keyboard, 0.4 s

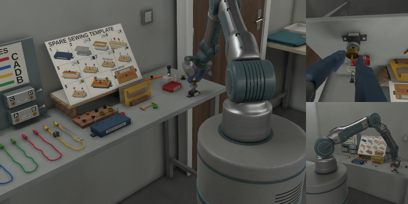R 165 744 1748, -31 84 44, -90 -12 -42, 31. Camera 832, -2 44 90, 100 4 0

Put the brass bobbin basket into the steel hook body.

> f8 s2 x10
